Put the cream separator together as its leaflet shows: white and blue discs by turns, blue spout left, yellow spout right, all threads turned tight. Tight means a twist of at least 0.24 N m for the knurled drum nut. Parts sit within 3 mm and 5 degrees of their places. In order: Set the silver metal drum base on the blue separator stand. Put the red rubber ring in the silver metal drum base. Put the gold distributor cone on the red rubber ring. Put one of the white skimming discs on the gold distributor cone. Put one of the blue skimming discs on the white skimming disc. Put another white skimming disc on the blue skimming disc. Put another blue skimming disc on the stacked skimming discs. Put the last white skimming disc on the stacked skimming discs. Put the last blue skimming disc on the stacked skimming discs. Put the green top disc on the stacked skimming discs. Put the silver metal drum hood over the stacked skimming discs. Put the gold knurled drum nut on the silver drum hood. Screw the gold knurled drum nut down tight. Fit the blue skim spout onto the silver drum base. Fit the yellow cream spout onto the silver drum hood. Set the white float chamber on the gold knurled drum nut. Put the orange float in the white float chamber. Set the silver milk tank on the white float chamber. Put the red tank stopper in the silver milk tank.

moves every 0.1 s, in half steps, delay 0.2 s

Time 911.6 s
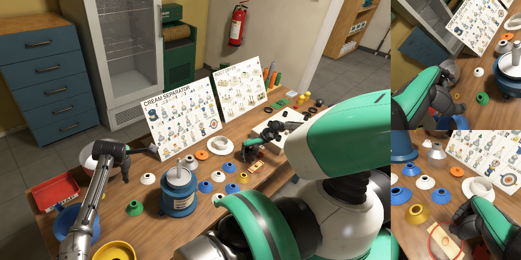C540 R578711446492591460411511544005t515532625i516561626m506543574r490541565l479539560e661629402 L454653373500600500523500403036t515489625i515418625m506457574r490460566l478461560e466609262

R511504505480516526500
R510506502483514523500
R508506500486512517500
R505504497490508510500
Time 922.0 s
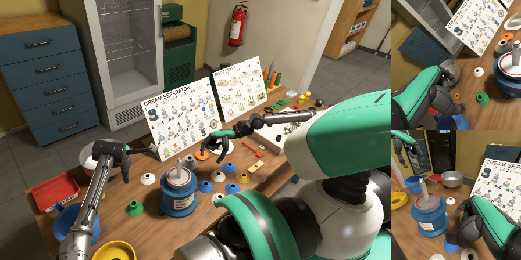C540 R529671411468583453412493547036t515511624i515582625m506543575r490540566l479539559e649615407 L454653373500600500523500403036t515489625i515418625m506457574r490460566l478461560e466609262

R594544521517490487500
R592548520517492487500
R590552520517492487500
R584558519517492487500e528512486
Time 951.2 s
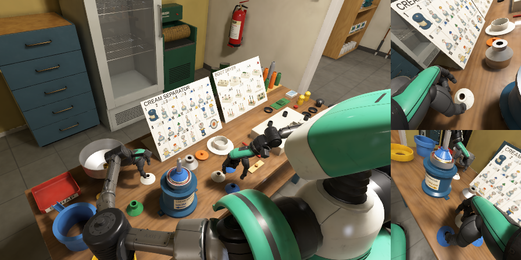C540 R553691406491596475406500533037t516511624i515583625m506543574r490540566l478539559e659612404 L460698416526596498492500400036t515489625i515418625m506457574r490460566l478461560e462636309

R505518497
hold
hold
hold
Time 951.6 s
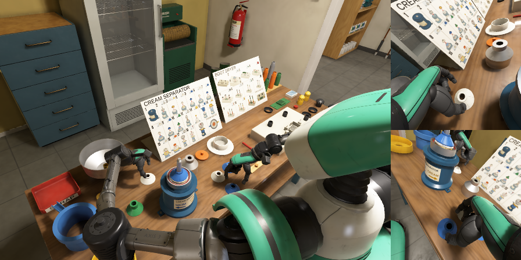C540 R555699407491596475406500533037t516511624i515583625m506543574r490540566l478539559e660616404 L460698416526596498492500400036t515489625i515418625m506457574r490460566l478461560e462636309

L501522496t500494500i500506500
L501544496t500489500i500511500
L501556496t500488500i500512500
L500548498t500489500i500512500
L501534496t500500499i500501500
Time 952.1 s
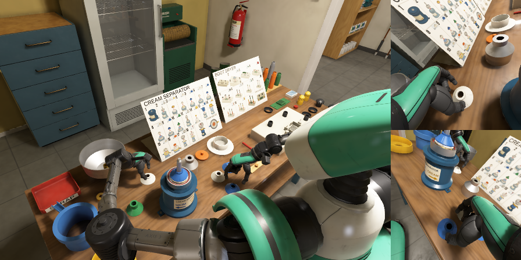C540 R555698407491597475406500533037t516511624i515583625m506543574r490540566l478539559e660616404 L460703416526596498492500400025t515481625i515426625m506457574r490460566l478461560e463638310

L503520497t500495499i500505499m500500498r500500498l501500498
L503514495500500502500i500505499m500500497r500500497l501500497
Lm500500497r500500497
L501508494m500500497r500500497l500500497
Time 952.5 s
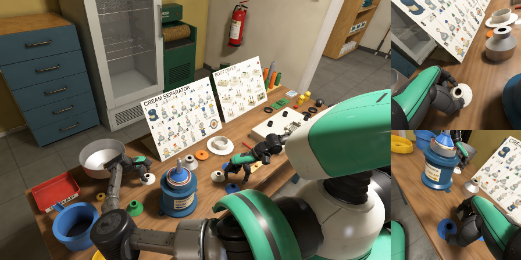C540 R555698407491597476406500533037t516511624i515583625m506543574r490540566l478539559e660616404 L460708416526596499492501400018t515477624i515431625m506456573r490460565l479461559e465641312

Lm500500497r500500497
L501506494m500500497l500499498
L501504494
L501502496m500499498r500499498l500499499
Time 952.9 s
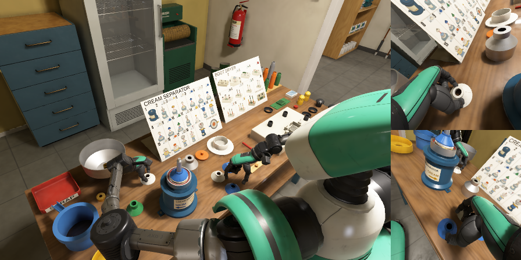C540 R555698407491597475406500533037t516511624i515583625m506543574r490540566l478539559e660616404 L460708416526597498492501400018t515477624i515431625m506456569r490460561l479461555e465641312

L503500497e505500524
L503498497
L501496496
L501494496t500494499i501506499r499499499l500500499
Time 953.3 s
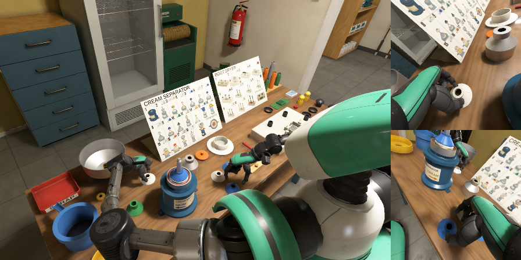C540 R555698407491597475406500533037t516511624i515583625m506543574r490540566l478539559e660616404 L460708416526597498492500400018t515476624i515432625m506455567r490459560l479460554e464640311

L501494496t500494499
L503490497
L503484497i500505499
L503468497i500504499
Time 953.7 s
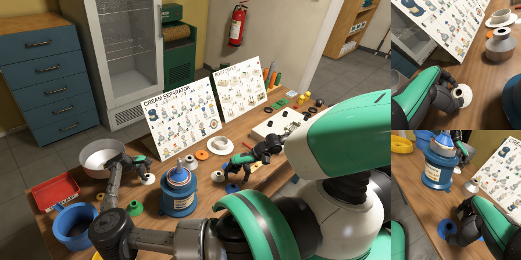C540 R555698407491597475406500533037t516511624i515583625m506543574r490540566l478539559e660616404 L460707416526597498492500400015t515474624i516433625m506455567r490459559l478460553e464639311

L503448497t500496499r500500501l501500501
L506426493m500501501
L512412490
L520400486r500500501
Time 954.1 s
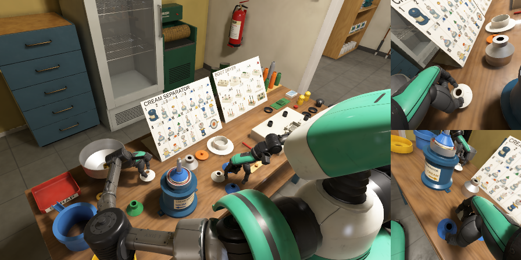C540 R555698407491597475406500533037t516511624i515583625m506543574r490540566l478539559e660616404 L461700416526597498492500400015t515474624i515433625m506456567r490459559l478460554e463637310

L525396479
L533396472e492466488
L538396469e493464486
L543400464
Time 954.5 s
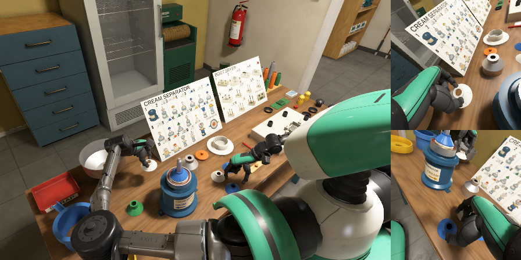C540 R555698407491597475406500533037t516511624i515583625m506543574r490540566l478539559e660616404 L464680412525597498493500400014t515474624i515433625m506456567r490459560l479460554e460630304

L548404461t501495499i501505499r500500499
L554408459m500499499
L557410455l500500499
L562416452i500505499
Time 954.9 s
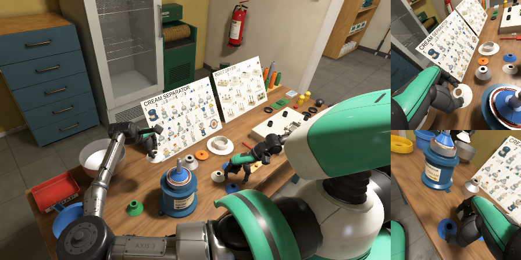C540 R555698407491597475406500533037t516511624i515583625m506543574r490540566l478539559e660616404 L473660406525597498493500400014t515474624i516433625m506456567r490459560l479460554e458622296

L565422449
L572438444
L572458442
L557500453
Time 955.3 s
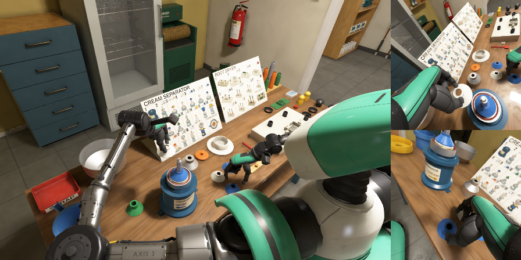C540 R555698407491597475406500533037t516511624i515583625m506543574r490540566l478539559e660616404 L485644396525597499493500400015t515474624i515433625m506456566r490459559l478460554e458618290

L535534471
L515538487
Lt500497499i501504499
L500504498500500498500m500500501l501500501
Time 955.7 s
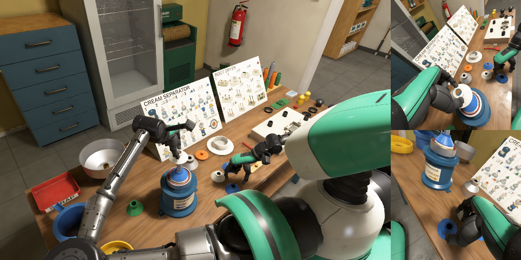C540 R555698407491597475406500533037t516511624i515583625m506543574r490540566l478539559e660616404 L495645389525597498493500400015t515474624i515434625m506456566r490459559l478460554e459615283

L501500496r500500501
L501500496t500496500
L501506496
L501516496
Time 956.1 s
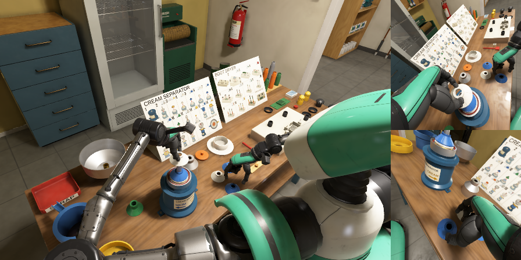C540 R555698407491597475406500533037t516511624i515583625m506543574r490540566l478539559e660616404 L495645389526597498493500400015t515475624i516434625m506456567r490459560l479460554e459616282

L501522496
L501522496
L501520496
L501520496
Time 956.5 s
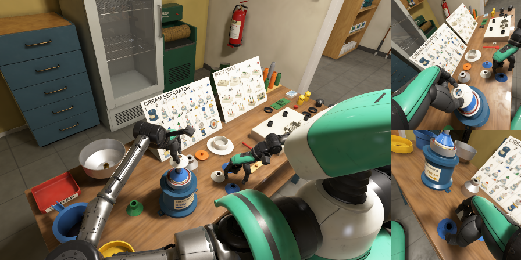C540 R555698407491597475406500533037t516511624i515583625m506543574r490540566l478539559e660616404 L495648388526597498493500400015t515475624i516434625m506456567r490459560l479460555e459616282

L500518498
L500518498
L501514496
L501508496
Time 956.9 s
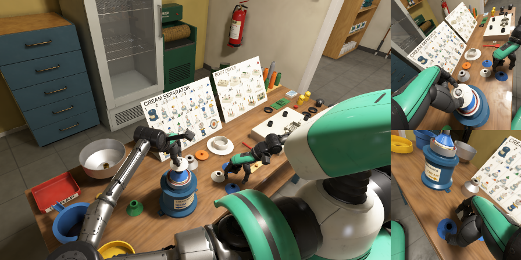C540 R555698407491597475406500533037t516511624i515583625m506543574r490540566l478539559e660616404 L495652389526597498493500400015t515475624i516434625m506456567r490459560l479460555e459616281

hold
hold
L501520496
L501540496
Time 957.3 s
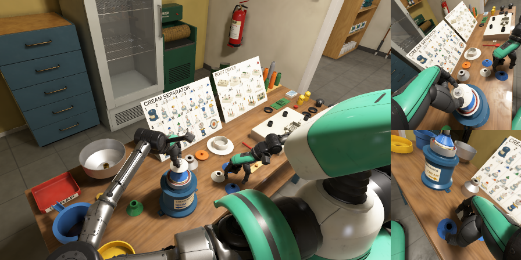C540 R555698407491597475406500533037t516511624i515583625m506543574r490540566l478539559e660616404 L495653388526597498493500400015t515475624i516434625m506456567r490459560l479460555e459616281

R501502494 L501548496
L501542496
L501534496500500500500
L501528496
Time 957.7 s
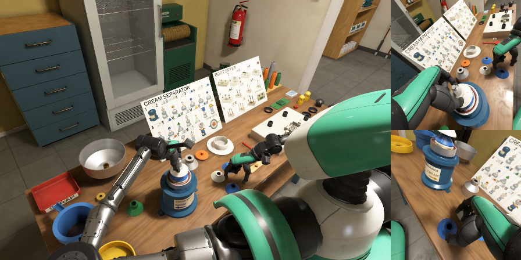C540 R555698407491597475406500533037t516511624i515583625m506543574r490540566l478539559e660616404 L495660388526597498493500400015t515474624i516434625m506456567r490459560l479460555e459617281

L500518498
hold
hold
R501526496t499503500i500497500 L501500496t500497500i500503500
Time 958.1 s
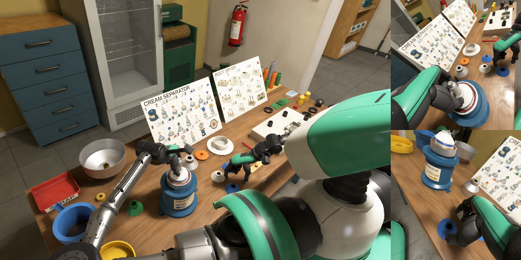C540 R555698407491597475406500533037t516511624i515583625m506543574r490540566l478539559e660616404 L495665389526596498493500400015t515474624i516434625m506456567r490459560l479460555e459618281

R501550494t499508500i500491500 L501498496t500499500i500501500
R502560492t500512500i500488500 Lt500501500i500499500
R499550494t500511500i500488500 L500492498t500502500
R499536494t500510500i500490500 L500476498t500502500i500498500
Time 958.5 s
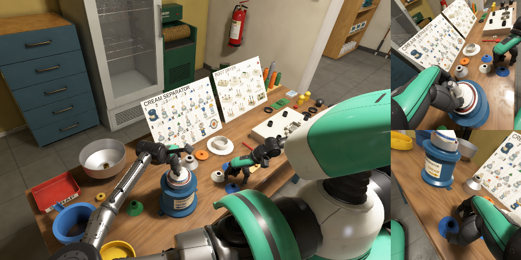C540 R555704406492597475405500533029t515516624i515577625m506543574r490540566l478539559e659619404 L495664388526597498493500400015t515475625i516433625m506456567r490459560l479460555e459618281

R501522494t500504500i500496500 L500458498t500503500i500498500
R502512492t500499500i500499500 L501440496t500506500i500494500m500500502r500500501l500500501
Rt501504499i501495499m500500498r500501498l501500499 L497428497t500511500i500489500m500501504r500500502l500500502
R502510492t500504499m501500497r500500497l501500497 L484426497t500510500i499489500m500501505r500500503l500500503
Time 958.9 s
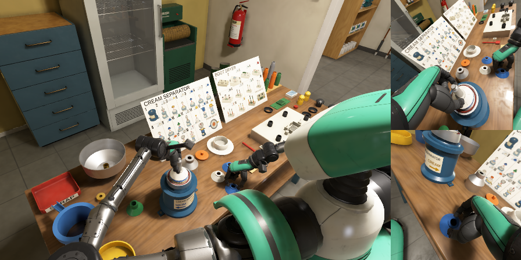C540 R555710407491597476406499533018t515523625i515569625m506543574r490540566l478539559e658623404 L496659388526597498493500400019t515478625i516431625m506456567r490459560l479460555e459617281

R504508493m501500497r500500497 L467438493500502500500m500500504l500500502
R504506493i500496499m500500497r500500497l501500497 L442484485500504500500i500496500m500500503r500500502l500500502
R502504492 L421534478r500500502
R502502492m500500497r500501497l500501498e482496506 L413570475500504500500i500499500
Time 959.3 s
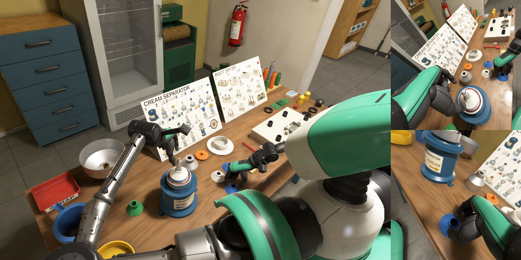C540 R555710407491597476406499533018t515523624i516569625m507543571r490540563l479539557e658623404 L491645388526597498492500400035t515488625i515419625m506456573r490459563l478460557e459615281

R502500492 L415582475500504500500r500501501l500501501
R502498492 L421586476500504500500r500501501
R502498492t500505499i500495499m500501498r499501499l500501499 L425588477500504500500
R501496494 L429590478
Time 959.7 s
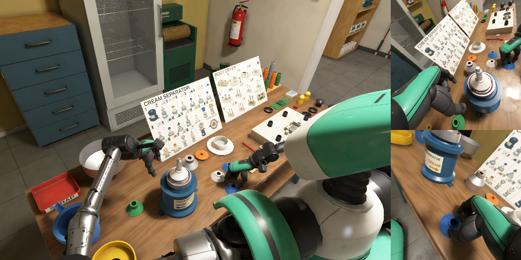C540 R555709407491597475406500533018t515523624i515569625m507543568r490541560l479540554e657622404 L475658383526596497489500401036t515489625i515418625m506457574r490459565l478461559e461614274

R501494494 L433592481502504502500l501500500
R501492494t501504500 L438596482502504502500
R501486494t501503500 L447596482500504502500
R499470496m500500501 L462588485
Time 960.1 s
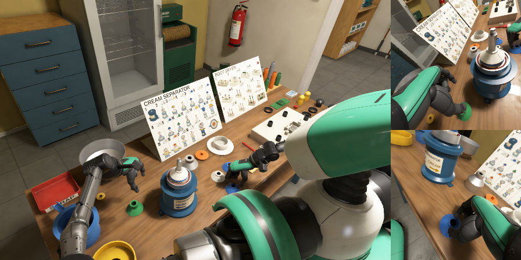C540 R555708406491597475406500533015t515525624i515567625m507544566r490542559l478541554e658621404 L460676380526596497486500401036t515489625i515418625m506457574r490460566l479461559e461615274

R497450495r500500501l500499501 L478574489500502502500
R492430492 L491546494502502502500
R484414490t499503499m500500501e489462504
R472404486e480456506
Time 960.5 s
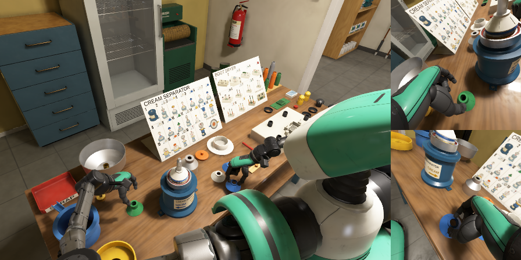C540 R555701407491597476406500533015t516525624i515567625m507544567r490541560l478540554e659618404 L453692378526596495484500401036t515489625i515418625m506457574r490460566l479461559e460620278

R463400484e470458508
R453402481e461464510
R445406480e448464511
R437410478
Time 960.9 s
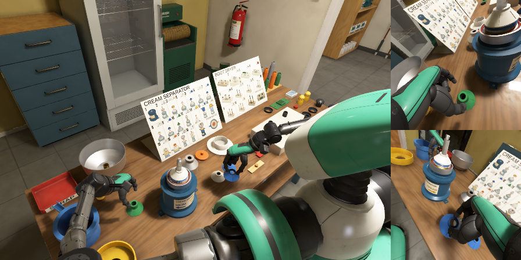C540 R549681405491597476406500533015t515525624i515567625m507544568r490541560l478540554e658609404 L453693378526597496484500401036t515489625i515418625m506457574r490460566l479461559e460620278

R431414477 L500500498
R428418474
R424422473
R420426474e418470500
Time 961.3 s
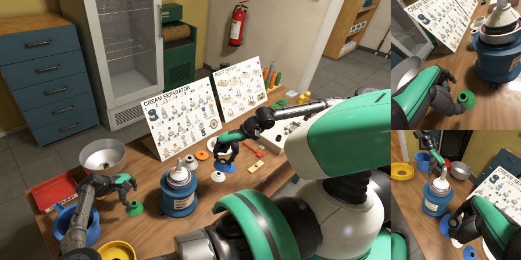C540 R536663401491597475406500533015t515525624i515567625m507544568r490541560l478540554e649601406 L453693378525597496484500401036t515489625i515418625m506457574r490460566l479461559e460620278

R416432473
R412438470
R408444469
R407460469e396494481
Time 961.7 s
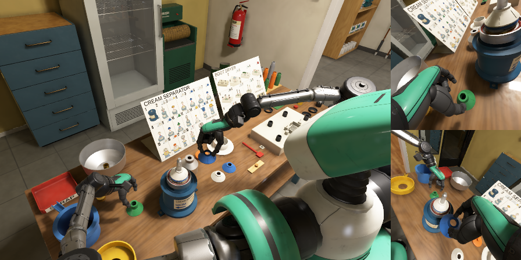C540 R519648396492597475406500533015t515525624i515567625m507544568r490541560l478540554e634593405 L453693378525597496484500401036t515489625i515418625m506457574r490460566l479461559e460620279

R408478469
R431512477
R460540485
R485538495
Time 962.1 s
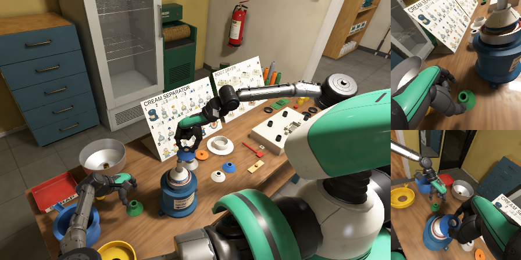C540 R500641391492597475405500533015t515525624i515567625m507544568r490541560l478540554e615590401 L453693378525597496484500401036t515489625i515418625m506457574r490460566l479461559e460620279

hold
hold
hold
hold
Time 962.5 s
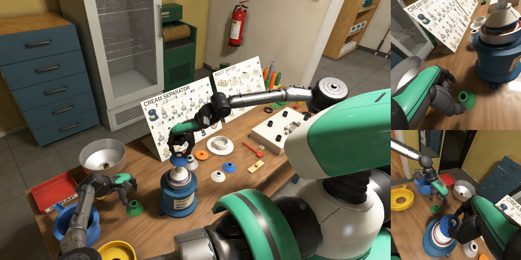C540 R496646390491596475406500533015t515525624i515567625m507544568r490541560l478540554e609592400 L453693378525597496484500401036t515489625i515418625m506457574r490460566l479461559e460620279

hold
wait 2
R505502497
Rt501503500
hold
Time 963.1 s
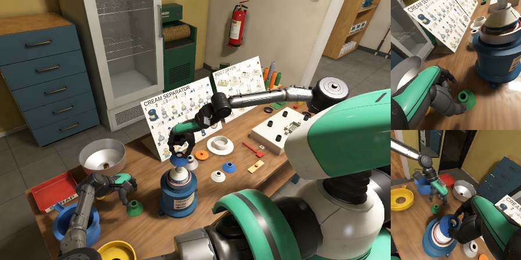C540 R497646390491597475406500533015t515525624i515567625m507544568r490541560l478540554e610592400 L453693378525597496484500401036t515489625i515418625m506457574r490460566l479461559e460620279

hold
R501510496
R499520496498500498500
R499524496
